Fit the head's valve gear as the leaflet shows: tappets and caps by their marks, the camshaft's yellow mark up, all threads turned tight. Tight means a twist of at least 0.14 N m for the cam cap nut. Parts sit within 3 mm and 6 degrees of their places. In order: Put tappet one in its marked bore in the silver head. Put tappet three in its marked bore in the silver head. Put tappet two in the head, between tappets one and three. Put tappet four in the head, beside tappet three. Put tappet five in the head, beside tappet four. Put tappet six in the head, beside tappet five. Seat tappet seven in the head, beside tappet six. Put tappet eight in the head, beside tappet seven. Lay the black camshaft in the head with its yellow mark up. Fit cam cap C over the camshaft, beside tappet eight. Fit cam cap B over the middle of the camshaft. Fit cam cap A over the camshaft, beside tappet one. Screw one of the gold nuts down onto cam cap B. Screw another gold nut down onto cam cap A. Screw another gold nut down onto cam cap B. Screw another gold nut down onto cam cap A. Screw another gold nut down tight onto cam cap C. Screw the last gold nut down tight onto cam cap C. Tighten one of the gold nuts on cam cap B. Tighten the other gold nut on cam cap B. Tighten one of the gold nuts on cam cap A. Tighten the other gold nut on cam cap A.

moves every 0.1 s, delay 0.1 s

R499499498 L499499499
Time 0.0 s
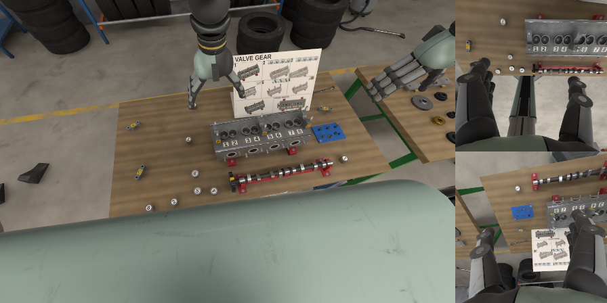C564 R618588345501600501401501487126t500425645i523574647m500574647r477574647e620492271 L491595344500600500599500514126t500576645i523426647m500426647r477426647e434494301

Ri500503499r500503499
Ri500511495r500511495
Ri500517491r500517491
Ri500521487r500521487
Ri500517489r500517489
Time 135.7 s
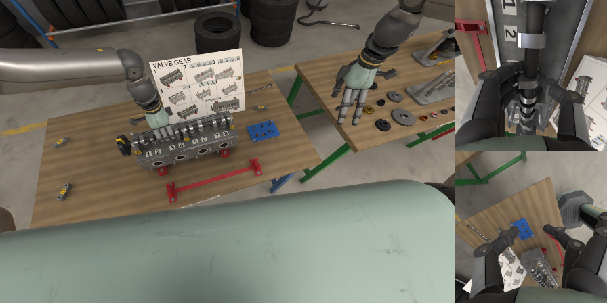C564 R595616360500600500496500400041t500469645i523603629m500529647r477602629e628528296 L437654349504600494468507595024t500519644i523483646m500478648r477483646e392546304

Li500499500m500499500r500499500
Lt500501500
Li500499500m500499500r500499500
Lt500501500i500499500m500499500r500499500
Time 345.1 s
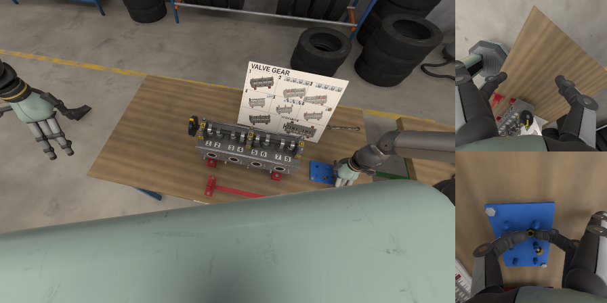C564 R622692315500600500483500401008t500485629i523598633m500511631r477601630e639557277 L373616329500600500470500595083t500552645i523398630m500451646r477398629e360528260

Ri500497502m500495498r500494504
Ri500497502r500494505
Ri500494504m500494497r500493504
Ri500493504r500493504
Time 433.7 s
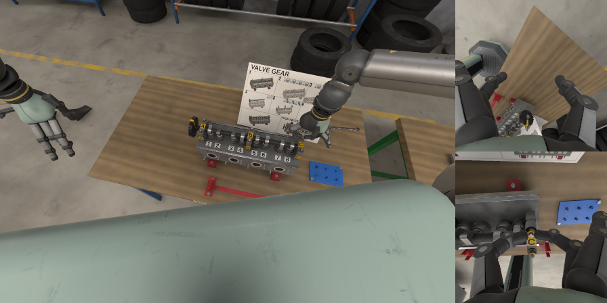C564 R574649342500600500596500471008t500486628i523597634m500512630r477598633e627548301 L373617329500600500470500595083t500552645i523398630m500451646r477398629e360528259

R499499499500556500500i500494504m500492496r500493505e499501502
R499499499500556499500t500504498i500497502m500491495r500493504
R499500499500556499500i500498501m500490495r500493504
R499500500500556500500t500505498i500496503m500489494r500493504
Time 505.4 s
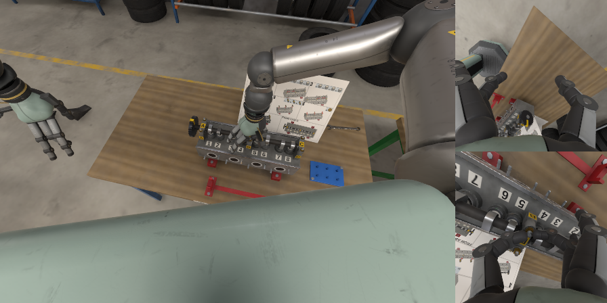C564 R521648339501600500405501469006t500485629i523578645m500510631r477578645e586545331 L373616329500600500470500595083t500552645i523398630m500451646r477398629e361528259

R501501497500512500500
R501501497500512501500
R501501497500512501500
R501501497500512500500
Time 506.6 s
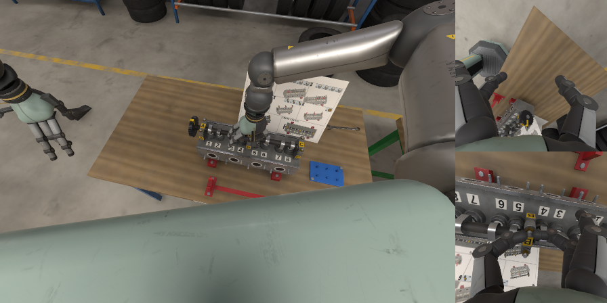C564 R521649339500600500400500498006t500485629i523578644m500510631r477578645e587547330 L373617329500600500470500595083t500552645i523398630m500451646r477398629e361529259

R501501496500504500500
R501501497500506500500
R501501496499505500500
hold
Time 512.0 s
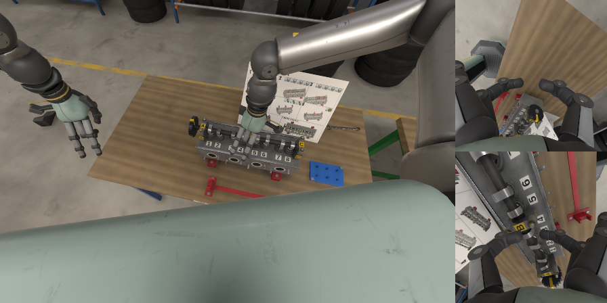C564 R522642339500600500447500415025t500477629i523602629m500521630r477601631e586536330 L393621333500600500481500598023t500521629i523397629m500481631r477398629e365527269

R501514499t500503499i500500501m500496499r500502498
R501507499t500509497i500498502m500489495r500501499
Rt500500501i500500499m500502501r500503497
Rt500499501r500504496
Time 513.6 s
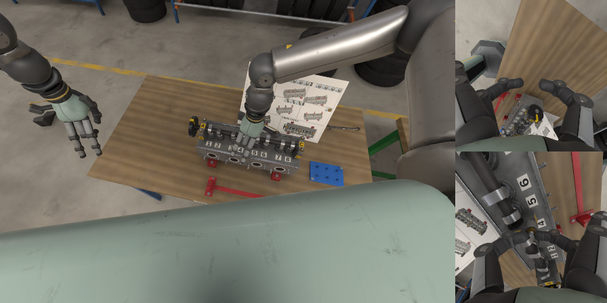C564 R522648339500600500447500415008t500487628i523598633m500513629r477596635e585540331 L393621333500600500481500598023t500521629i523397629m500481631r477398629e365527269

Rt500504498i500501499m500495498
Rt500505498m500494498r500502498
Rt500506497m500493497
Rm500492496r500499501
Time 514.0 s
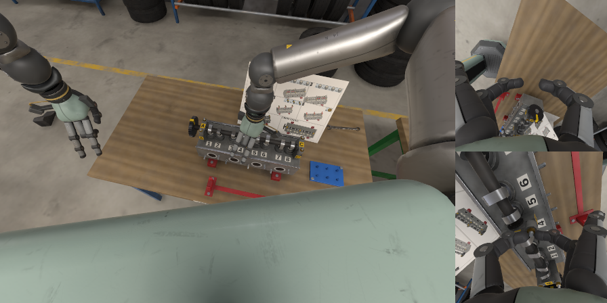C564 R522648339500600500448500415007t500487628i523595636m500512629r477598633e585540331 L393621333500600500481500598023t500521629i523397629m500481631r477398629e365527269

Rt500507497i500503498m500491496r500497502
Rt500507496m500490495
Rt500508496i500502498m500489495r500498501
Rm500489494r500498502
Rt500509495i500499500m500488493r500498502
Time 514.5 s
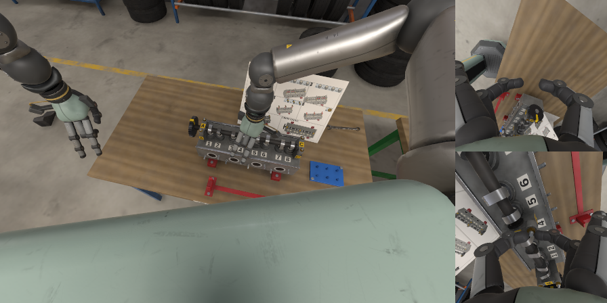C564 R522648339500600500448500415007t500487629i523597634m500512629r477595635e585539331 L393621333500600500481500598023t500521629i523397629m500481631r477398629e365527269

Ri500497502m500487493r500497502
Rt500510494i500495503m500486492r500501499
Ri500496503r500501499
Rt500511494m500485491r500499501
R501501499500500501500
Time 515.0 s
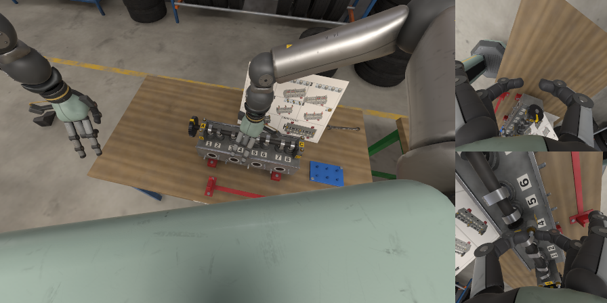C564 R522648339500600500448500415007t500487629i523593637m500512629r477594636e585539331 L393621333500600500481500598023t500521629i523397629m500481631r477398629e365527269

Rt500511493i500498501m500483490
R500501498500500500500t500512492i500498501m500483489r500499500
Ri500498501m500482488r500501499
Rt500513492i500499501m500481488r500500499
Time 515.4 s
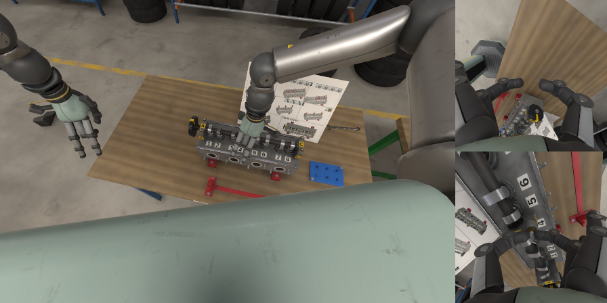C564 R521648339500600500448500415007t500487629i523590638m500512629r477592638e585540331 L393620333500600500481500598023t500521629i523397629m500481631r477398629e365527269

Ri500499501r500497502
Rt500513491m500480487
hold
Rt500514490i500498501m500479485r500498501
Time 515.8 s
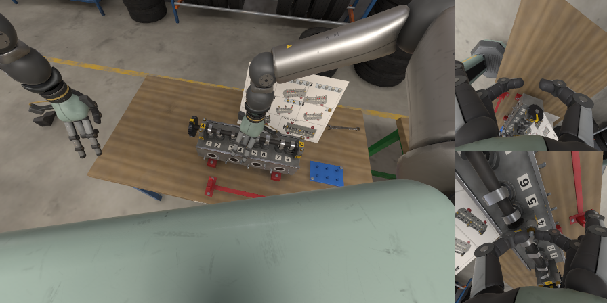C564 R521648339500600500448500415007t500487629i523589639m500512629r477589639e585540331 L393621333500600500481500598023t500521629i523397629m500481631r477398629e365527269

R501501499500501500500
R501501499500505500500t500515490i500498501m500478485r500498501
R500501498500508500500m500477484
R500501498500509500500t500516489i500499501m500476483
R500501499500509500500
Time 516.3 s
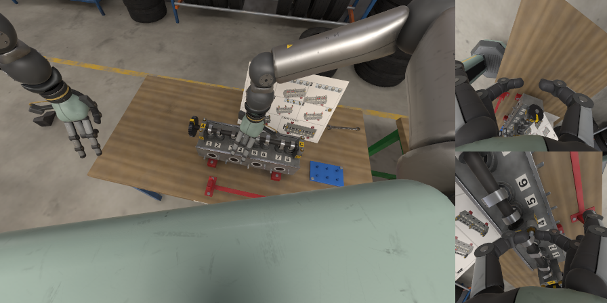C564 R522648339500600500443500418007t500487629i523587640m500512629r477587640e585540331 L393621333500600500481500598023t500521629i523397629m500481631r477398629e365527269

Rt500517488i500498501m500475482r500498501
hold
Rt500518487m500474480r500498501
hold
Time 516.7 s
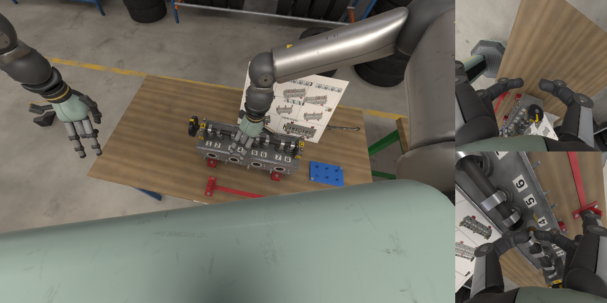C564 R521648339500600500437500422007t500488629i523585641m500513630r477585641e585540331 L393620333500600500481500598023t500521629i523397629m500481631r477398629e365527269

Ri500499501m500473479r500498501
hold
R500501498500503501500t500519486i500498501m500472478
R500501498500507501500t500520485m500471477r500498501
R500501498500508500500
R500501498500506500500i500499501m500470475
hold
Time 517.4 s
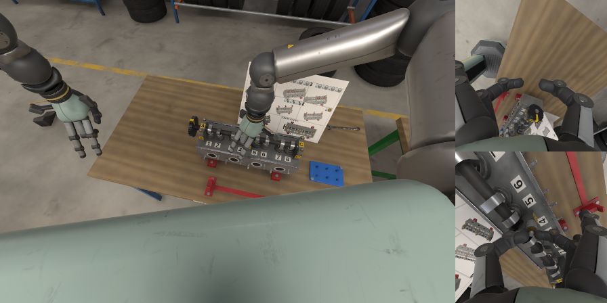C564 R521648339500600500432500426007t500488629i523583643m500513630r477583642e585541331 L393620333500600500481500598023t500521629i523397629m500481631r477398629e365527269

Rt500521484i500498501m500469474r500498501
hold
Rt500522482m500469472
hold
R501499499500500500500i500499500m500468471r500498501
hold
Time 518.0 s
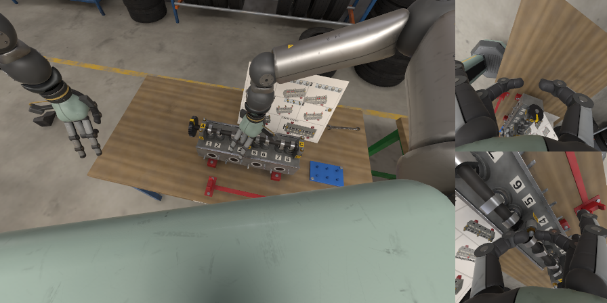C564 R521648339500600500431500427007t500488629i523581644m500512630r477581643e586541331 L393620333500600500481500598023t500521629i523397629m500481631r477398629e365527269

Rt500523481i500498501m500467469r500498501
hold
Rt500519486m500472478
Rt500507496i500500499m500489494
Rt500499500i500501499m500499500r500501500
Rm500501500
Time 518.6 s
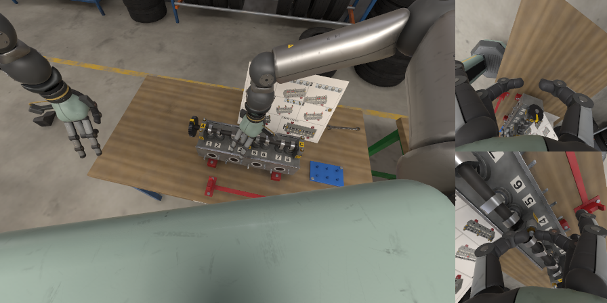C564 R522648339500600501432500427007t500488629i523579645m500512630r477579644e586541331 L393620333500600500481500598023t500521629i523397629m500481631r477398629e365527269

Rt500499500i500501500
Rt500498500m500502500
Rt500496500m500504500
Rt500492500i500507496m500507500r500507496
Ri500513493r500513492
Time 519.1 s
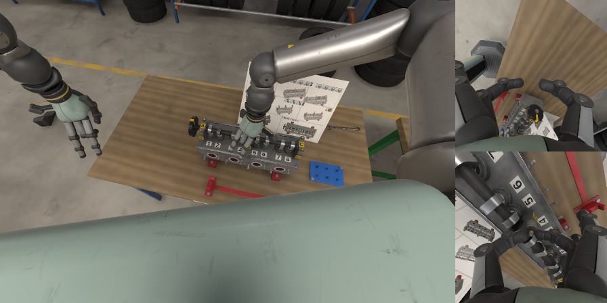C564 R522648339500600500431500428010t500486629i523580644m500514630r477581644e586541331 L393621333500600500481500598023t500521629i523397629m500481631r477398629e365527269

Ri500514492m500503500r500516490
Ri500512492r500513491
Ri500511492r500510492
R500498499r500507495
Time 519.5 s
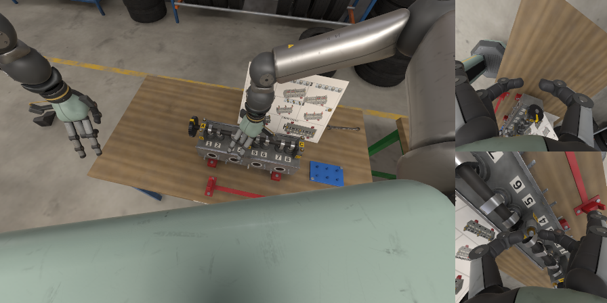C564 R522648339500600500431500428022t500479629i523594636m500519630r477595635e586541331 L393621333500600500481500598023t500521629i523397629m500481631r477398629e365527269

R499491499i500506495
R495484500
R485481503499498500500r500501499
R474482505499494499500i500502498
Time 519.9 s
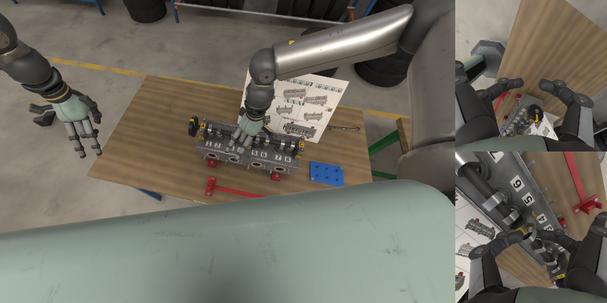C564 R520644339500600500431500427023t500479629i523601631m500519630r477602630e583538331 L393620333500600500481500598023t500521629i523397629m500481631r477398629e365527269

R463488508500490499500i500503497
R457496509500487500500
R455500509500487500500e454499507
R455500509500487500500i500504497e452498504
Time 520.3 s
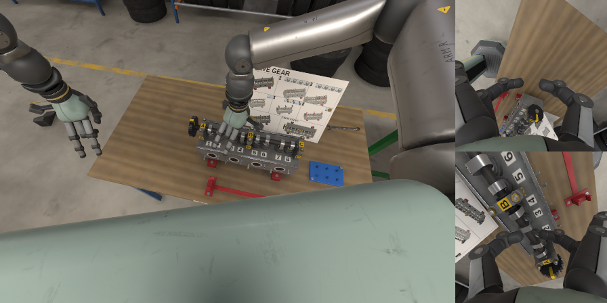C564 R506640343500600499442500419023t500479629i523600631m500519630r477602629e571537334 L393621333500600500481500598023t500521629i523397629m500481631r477398629e365527269

R455499509501488501500
R455499509501488501500i500502498
R459499509500489500500
R464500507500490500500
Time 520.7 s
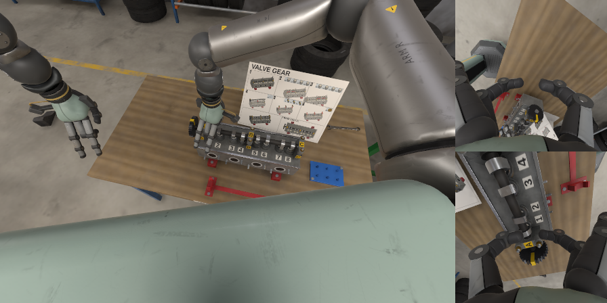C564 R486640347500600500458500409023t500479629i523603629m500519630r477602629e551537334 L393621333500600500481500598023t500521629i523397629m500481631r477398629e365527269

R474502505500493501500
R485503503501495501500
R495502501
hold
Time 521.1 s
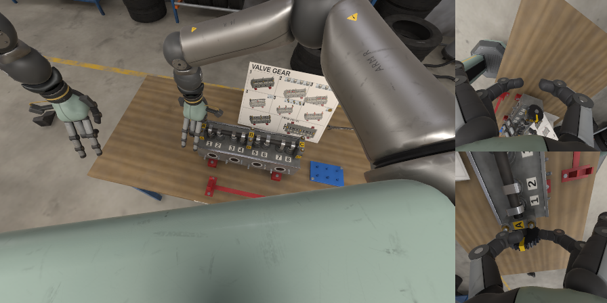C564 R473641350501600499469500405023t500479629i523603629m500519630r477602629e539538332 L393621333500600500481500598023t500521629i523397629m500481631r477398629e366527269

hold
R501499499
R501500499t500502499m500499500
R501507499i500499501m500497499r500500501
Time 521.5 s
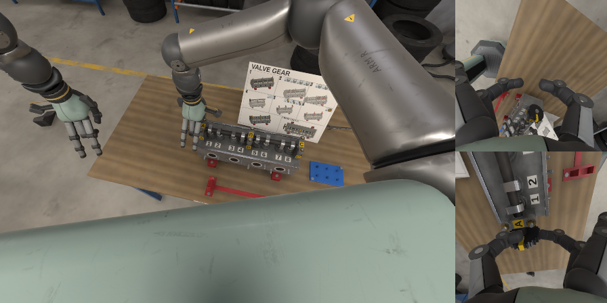C564 R473641350500600500469500405023t500479629i523603629m500519630r477602629e538538332 L393620333500600500481500598023t500521629i523397629m500481631r477398629e365527269

R502514499500501500500t500502500i500500501m500499501r500501500
R502517499t500502499m500498499r500499501
R501514499t500504498i500497503m500494497r500497503
R501508499t500501500i500500499m500500501r500500499
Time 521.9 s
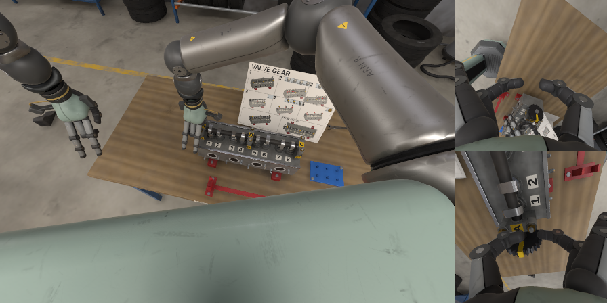C564 R473646350501600500468500405019t500480629i523603629m500518630r477602629e537542332 L393621333500600500481500598023t500521629i523397629m500481631r477398629e365527269

Rt500499501i500501499m500501501r500501499
R501499499m500503502
Rt500501501m500499501
Rt500505500m500495500
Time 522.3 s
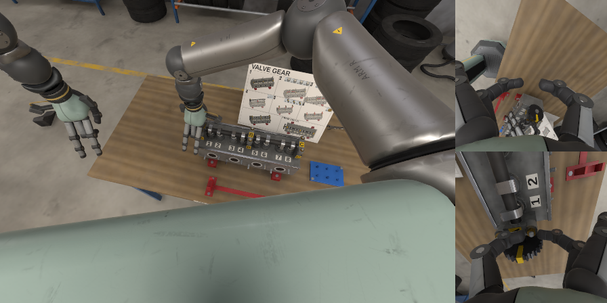C564 R473649350500600500468500405018t500481629i523603629m500517630r477603629e537543332 L393621333500600500481500598023t500521629i523397629m500481631r477398629e365527269

Rt500506500
Rm500495500
Rt500504500m500499500
Rt500499499m500498498r500499501
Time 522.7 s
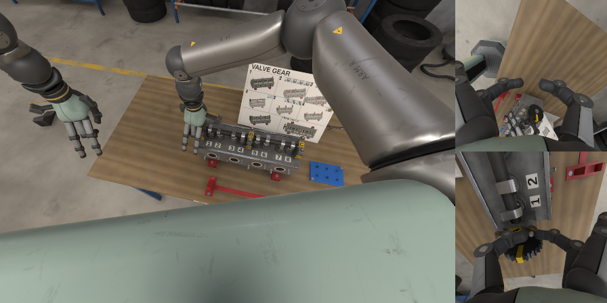C564 R473648350500600500468500405009t500486629i523603629m500513631r477603629e537543332 L393621333500600500481500598023t500521629i523397629m500481631r477398629e365527269

Rt500501498i500497503m500494496r500496504
Rt500503496i500494505m500490494r500494505
Rt500503498i500494505m500493497r500494505
Ri500494505r500494505
Ri500494505m500493497r500494505
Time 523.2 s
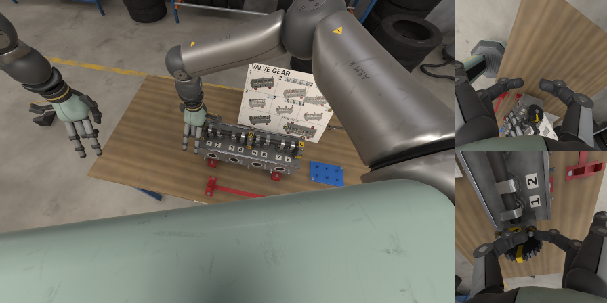C564 R473648350500600500468500405007t500486628i523598633m500512630r477598633e537543333 L393621333500600500481500598023t500521629i523397629m500481631r477398629e365527269

Rt500503499i500494505m500492497r500494505
R502500499500502501500t500504498i500496503m500491496r500496503
R502500499500508500500t500505498i500497502m500490495
R502500500500516500500r500498501
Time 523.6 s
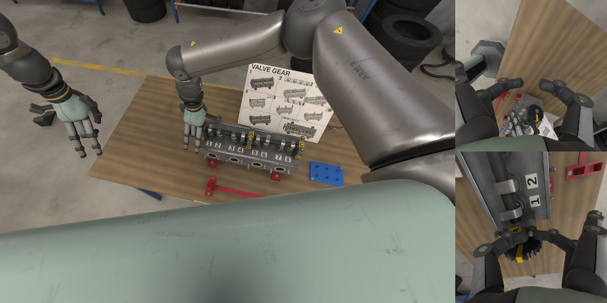C564 R473648350500600500467500406007t500486628i523592638m500511630r477592638e537543333 L393621333500600500481500598023t500521629i523397629m500481631r477398629e365527269

R501500499500527500500i500498501e500507501
R501500499500537500500i500497502m500489495r500498501
R501500499500541500500i500496502r500496502
R501500499500540500500t500504498m500492496e499508501
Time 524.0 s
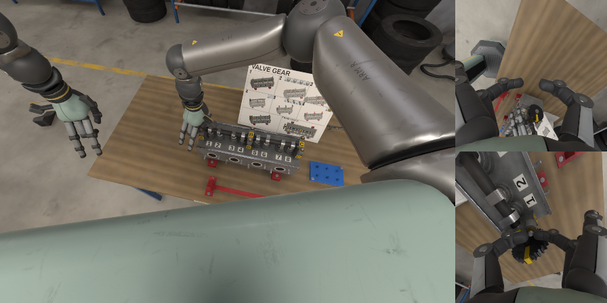C564 R473648350500600500434500425007t500486628i523589640m500511630r477589639e538546333 L393620333500600500481500598023t500521629i523397629m500481631r477398629e365527269

R501500499500532500500t500501499i500501500m500497498r500499500
R501500499500522500500t500500499i500503498m500501500r500503499e497500500
R501500499500512500500t500499500
Rt500499500m500502500
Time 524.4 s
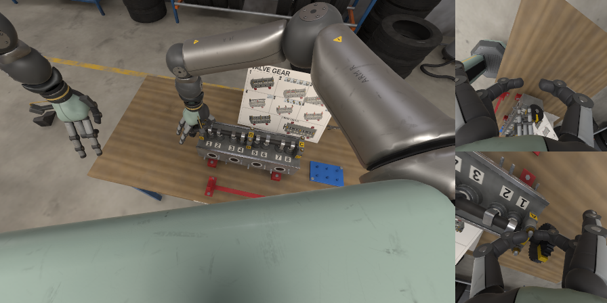C564 R473648350500600500407500464007t500486628i523588640m500511630r477587640e538548333 L393621333500600500481500598023t500521629i523397629m500481631r477398629e365527269

Rt500498500m500502500
Rt500496500m500504500
Rt500495500m500504500
Ri500503498m500504500r500502498
